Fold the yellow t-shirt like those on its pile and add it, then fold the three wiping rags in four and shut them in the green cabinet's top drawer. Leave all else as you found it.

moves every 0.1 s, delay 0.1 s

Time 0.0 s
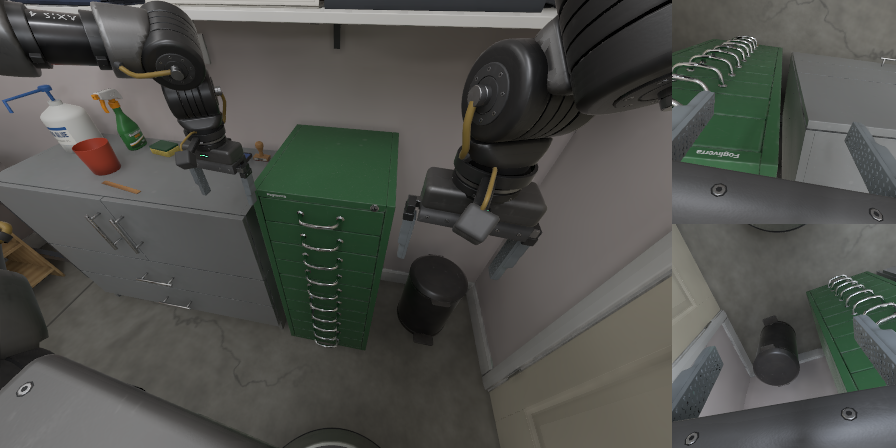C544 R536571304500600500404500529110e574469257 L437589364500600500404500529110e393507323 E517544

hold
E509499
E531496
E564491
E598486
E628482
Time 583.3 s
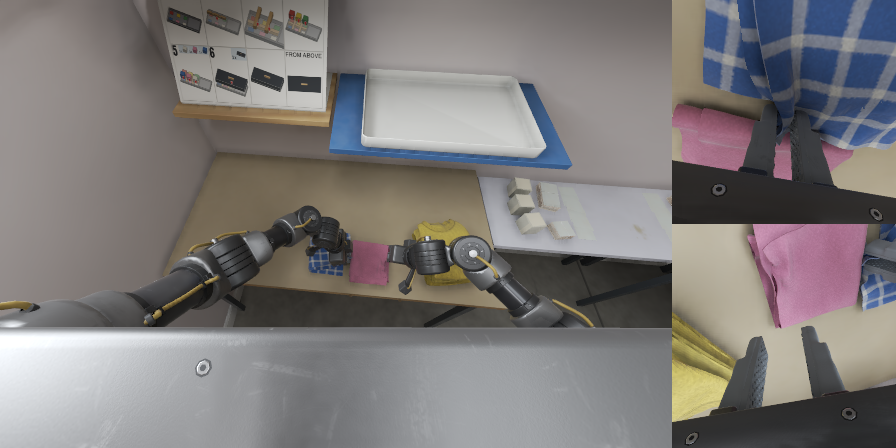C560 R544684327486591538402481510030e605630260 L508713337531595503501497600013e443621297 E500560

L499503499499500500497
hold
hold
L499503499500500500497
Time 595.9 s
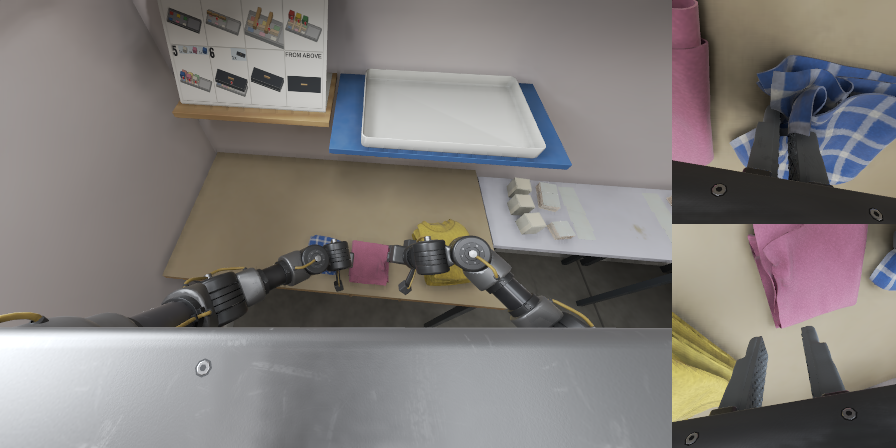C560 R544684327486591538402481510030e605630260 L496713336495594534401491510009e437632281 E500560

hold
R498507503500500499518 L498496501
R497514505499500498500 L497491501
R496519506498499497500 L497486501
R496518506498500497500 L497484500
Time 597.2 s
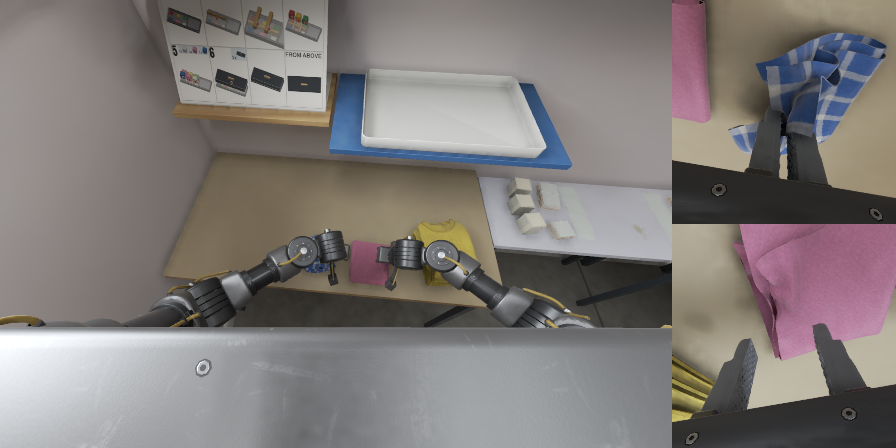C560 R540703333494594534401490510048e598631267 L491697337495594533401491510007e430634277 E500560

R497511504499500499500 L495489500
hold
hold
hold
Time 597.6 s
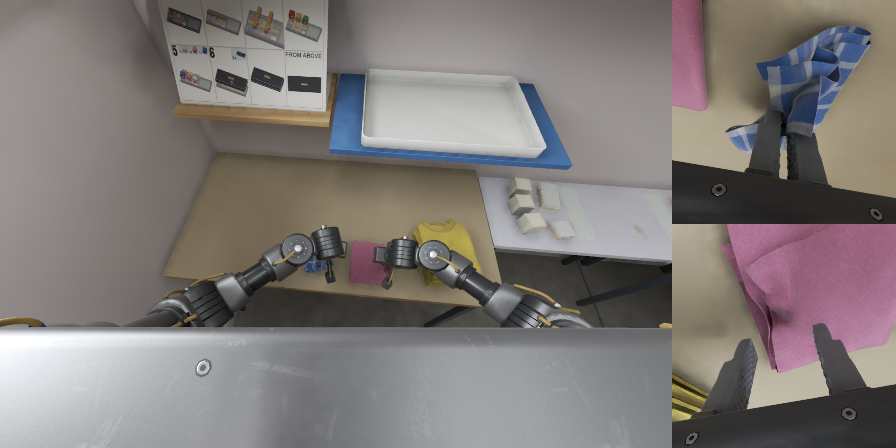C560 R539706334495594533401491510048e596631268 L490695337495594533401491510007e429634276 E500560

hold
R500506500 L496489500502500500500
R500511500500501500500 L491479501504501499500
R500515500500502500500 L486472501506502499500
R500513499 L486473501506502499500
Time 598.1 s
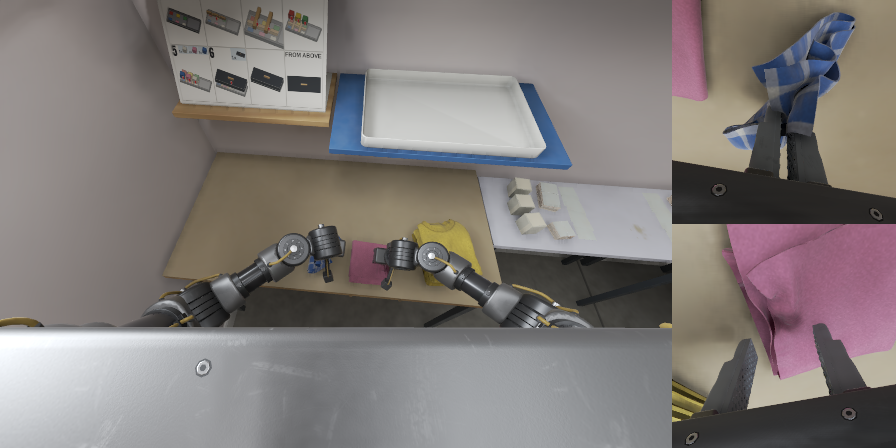C560 R539708334495594533401491511048e595631268 L488690337496593536401492511007e427635275 E500560

R500511499 L488477501506502499500
R500507500 L491481501505501499500
R500506501 L492484501504501499500
R500504500 L493486501503501500500
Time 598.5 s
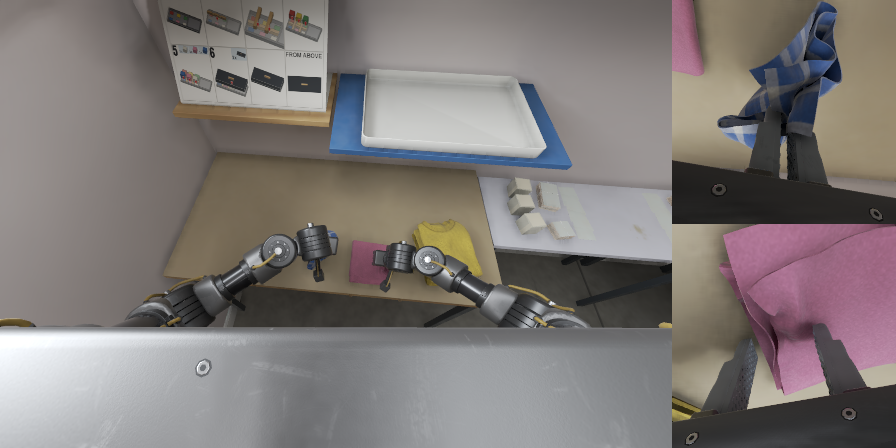C560 R540713334496594533401491512048e594632269 L484681337498590544401492512007e419634274 E500560

R500503499 L495491500502501500500
hold
hold
hold
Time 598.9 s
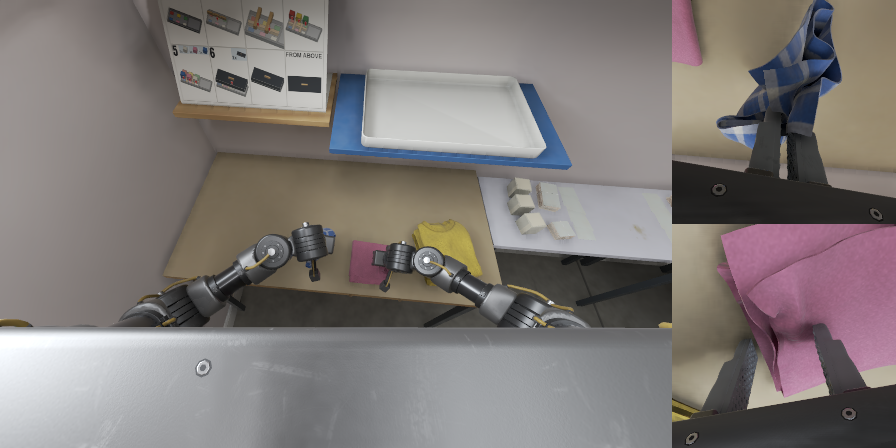C560 R540713334496594533401492512048e595632269 L482678337499589545401492513007e417634273 E500560

hold
hold
hold
hold
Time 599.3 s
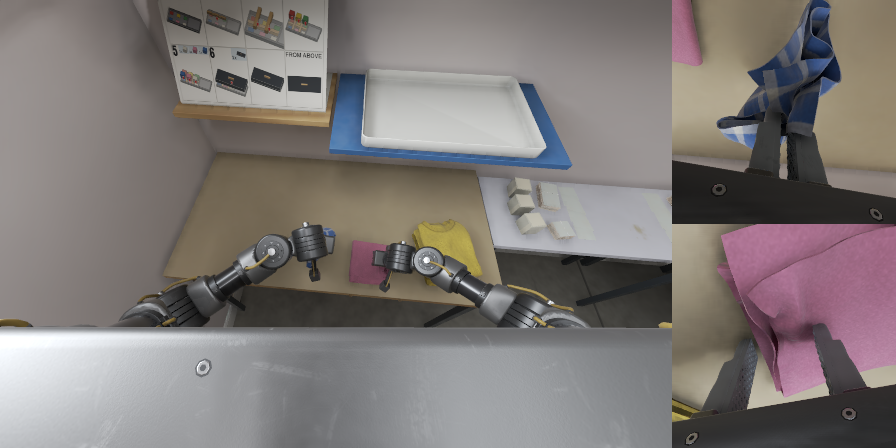C560 R540713334496594533401492512048e594632269 L482678337499589545401492513007e417634273 E500560

hold
hold
hold
hold
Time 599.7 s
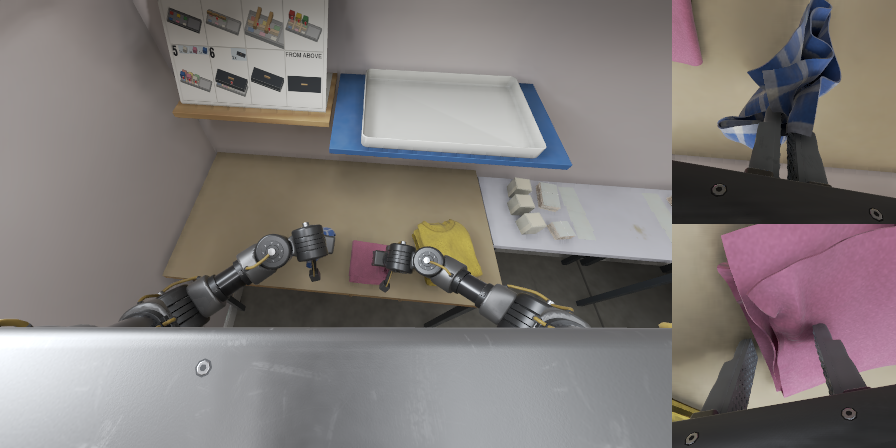C560 R540713334496594533401492512048e594632269 L482678337499589545401492513007e417634273 E500560

hold
hold
hold
hold
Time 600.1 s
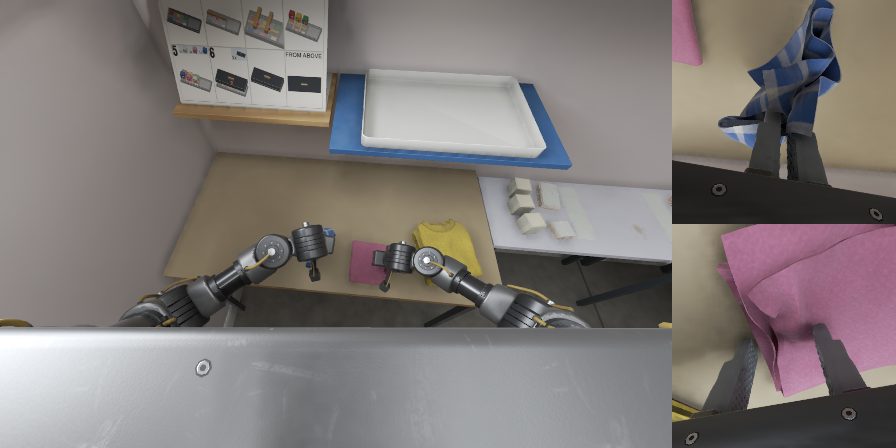C560 R540713334496594533401492512048e594632269 L482678337499589545401492513007e417634273 E500560

hold
hold
hold
hold
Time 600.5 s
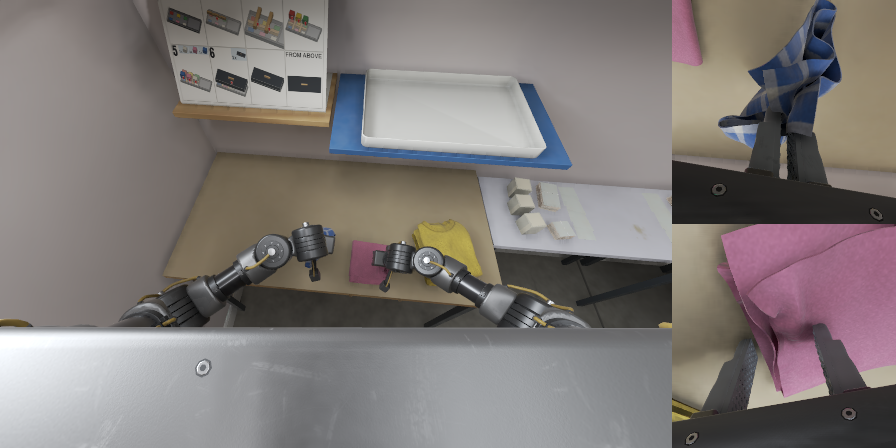C560 R540713334496594533401492512048e594632269 L482678337499589545401492513007e417634273 E500560

hold
hold
hold
hold
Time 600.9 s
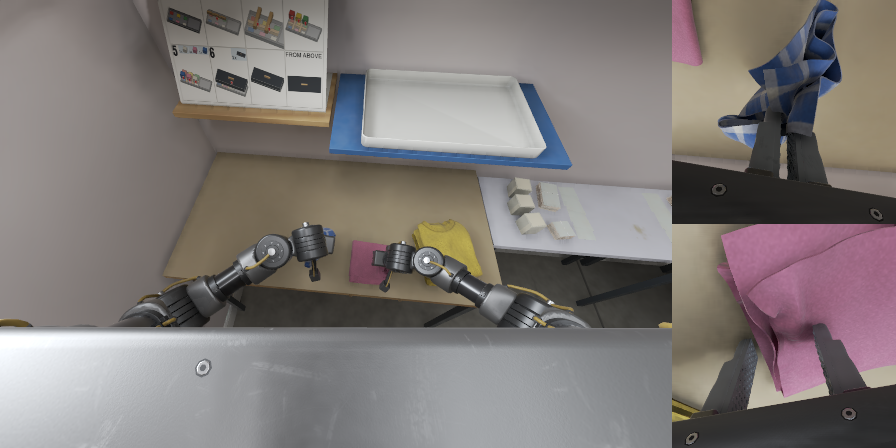C560 R540713334496594533401492512048e594632269 L482678337499589545401492513007e417634273 E500560

hold
hold
hold
hold
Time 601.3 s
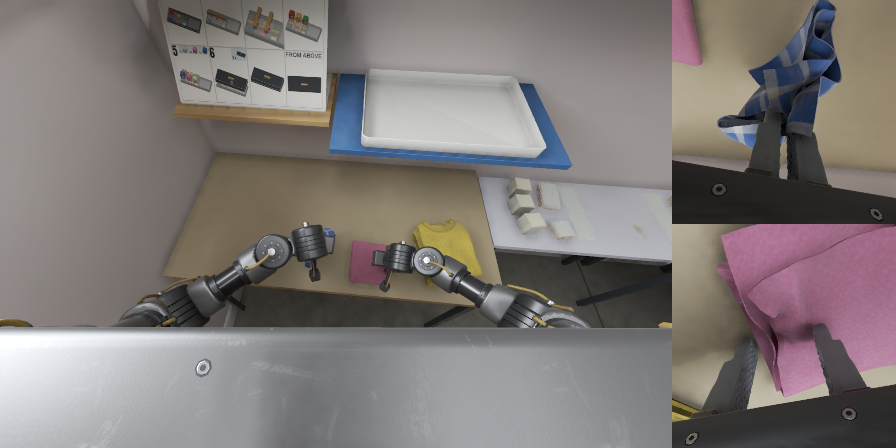C560 R540713334496594533401492512048e594632269 L482678337499589545401492513007e417634273 E500560

hold
hold
R500502499500501500497
R498502500
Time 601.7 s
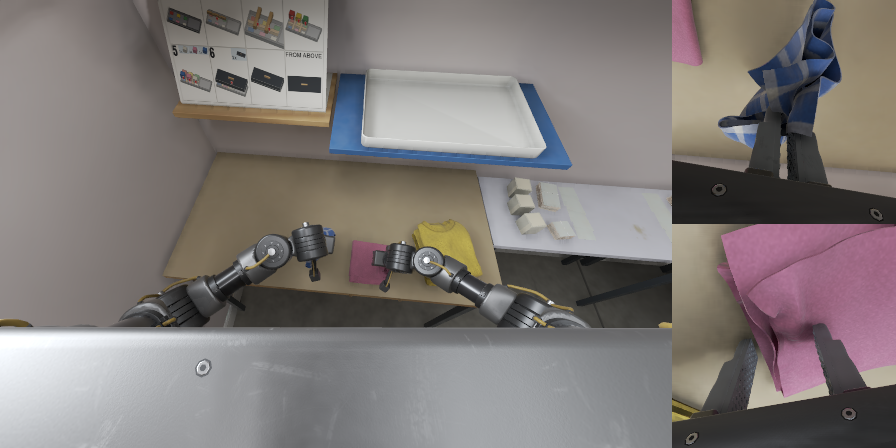C560 R540713334496594533401492512047e594632269 L482678337499589545401492513007e417634273 E500560

R496502500
R493502500
R491502500500500502497e497500504
R490502501
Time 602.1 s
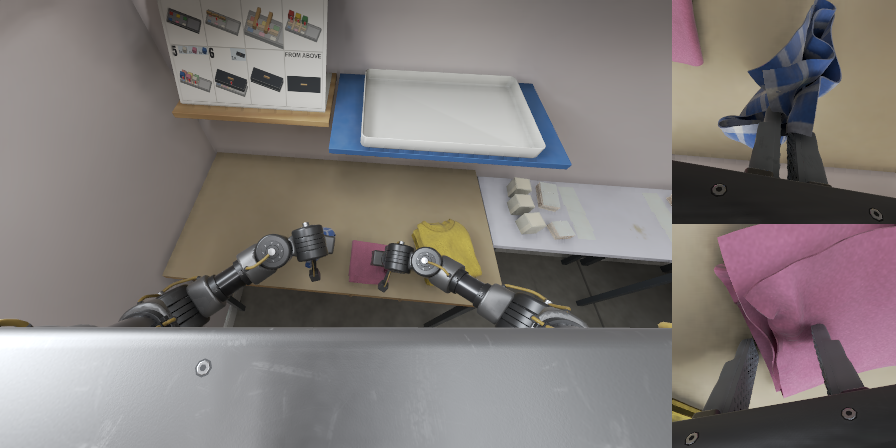C560 R539713335497594534401493513043e593632270 L482678337499589545401492513007e417634274 E500560

R491502501500499501497
R491502501
R492502501500500501497
R492502501
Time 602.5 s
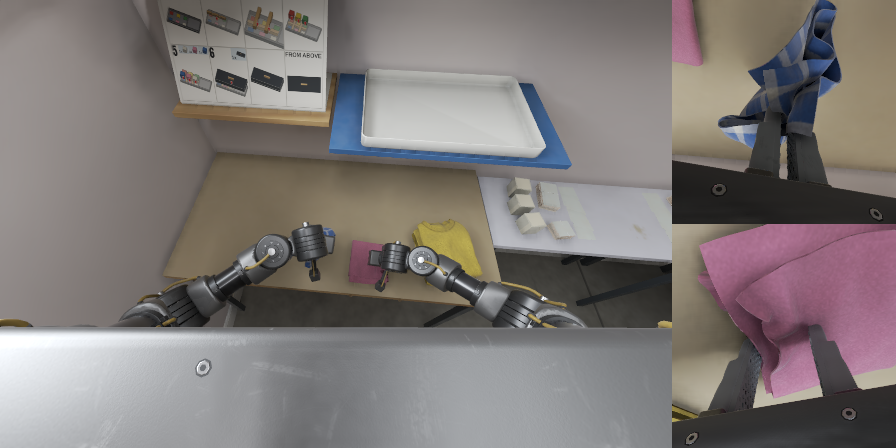C560 R536713335497594534401492512037e592632271 L482678337499589545401492513007e417634274 E500560

R492502501500500501497
R493502501
R496501501500500501497
hold
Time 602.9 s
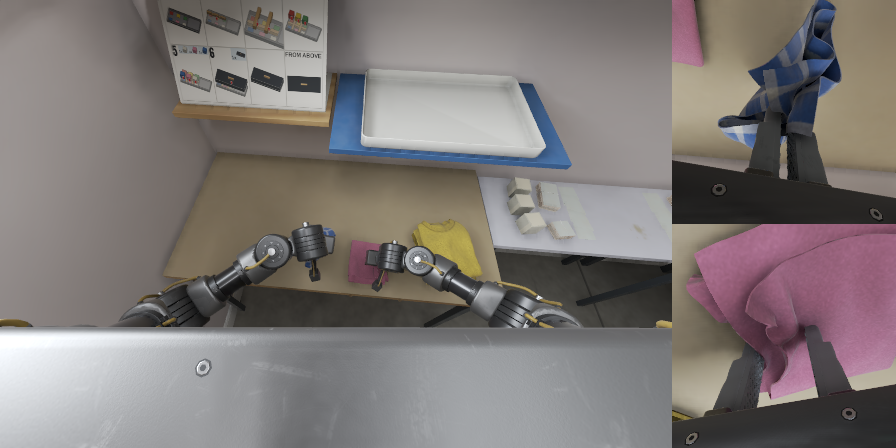C560 R534713335497594533401492512032e590632271 L482678337499589545401492513007e417634274 E500560

R500501501500500501497
hold
R501501500500500500497 L500500500
R501501500500500500500
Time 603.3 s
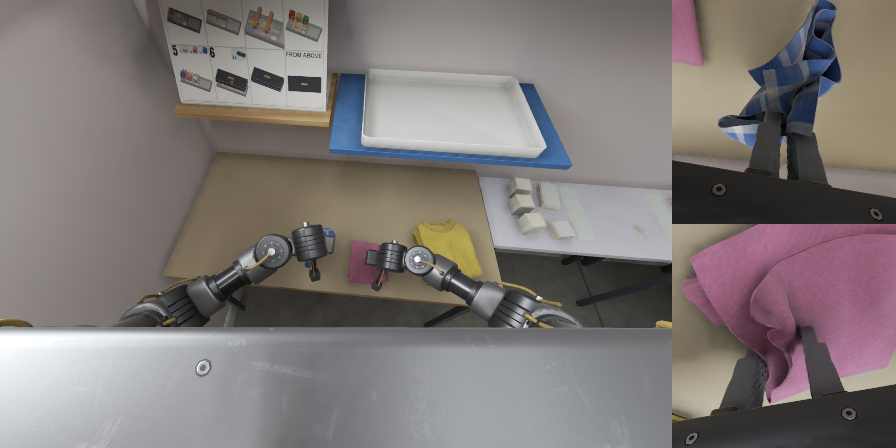C560 R534713335496594533401491512026e590632271 L482678337499589545401492513007e417634274 E500560

R501501500500500500497
hold
R502502500500500500497
hold
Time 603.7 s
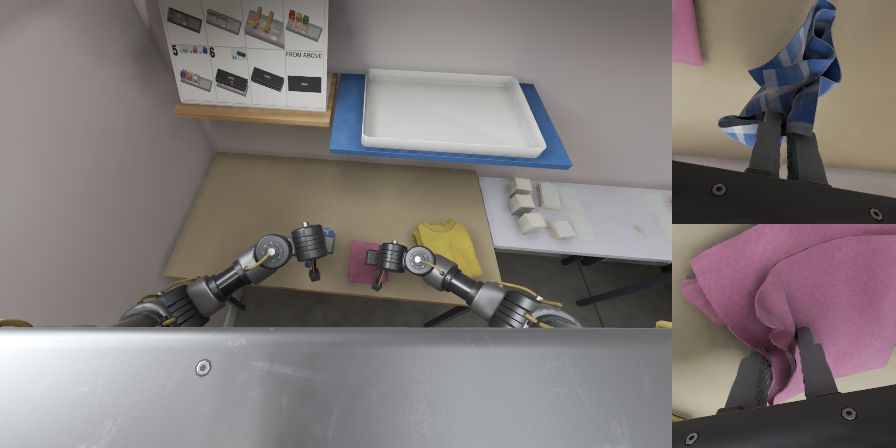C560 R534713335495594534401491512020e591632271 L482678337499589545401492513007e417634273 E500560

R502502500500500499497
hold
R502502500500500499497
hold
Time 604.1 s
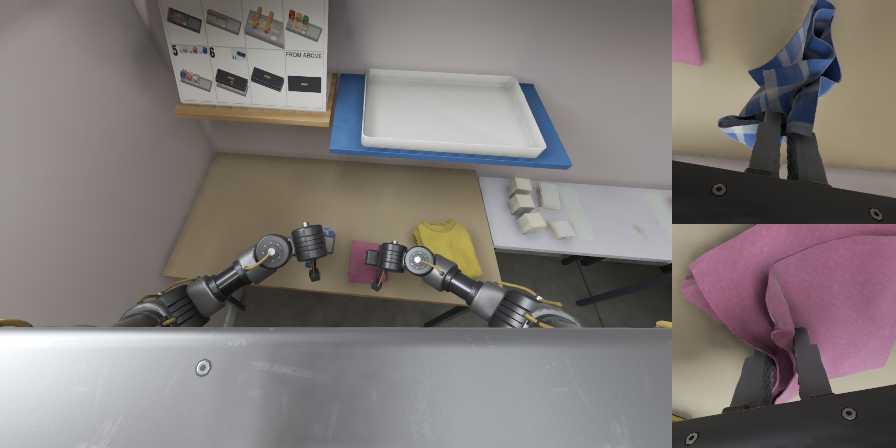C560 R534713335495594534401491512015e591632271 L482678337499589545401492513007e417634273 E500560

R502502499499500500497
R502502499499500499492
R502502499500500499493
R502502500500500499500
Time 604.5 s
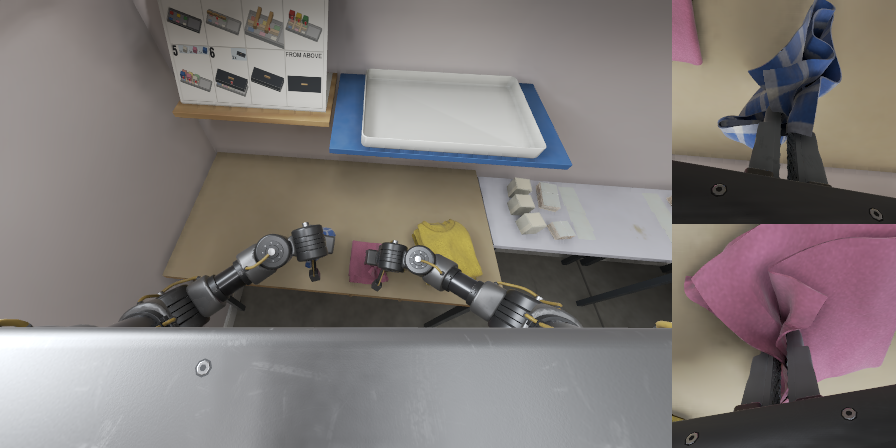C560 R534713335495594533401491512006e591632271 L482678337499589545401492513007e417634273 E500560

hold
hold
R502501499
R501494500
R500486500
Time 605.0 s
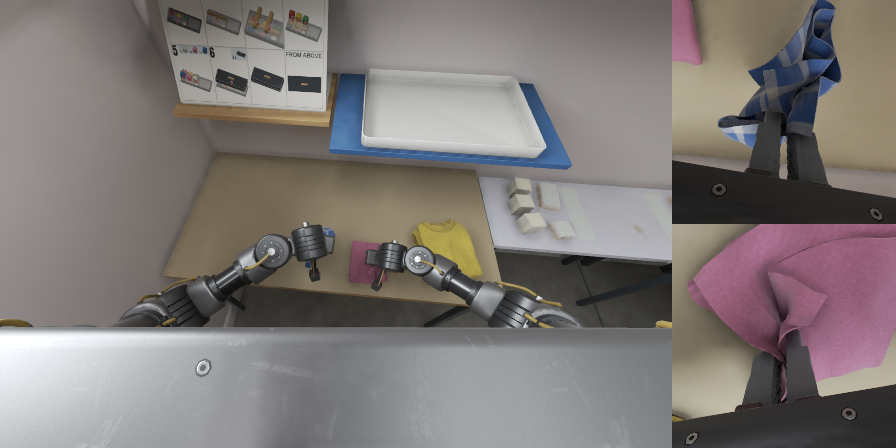C560 R534713335495594534401491512006e591632271 L482678337499589545401492513007e417634273 E500560

R498479500
R497478500
R495477500
R493476501
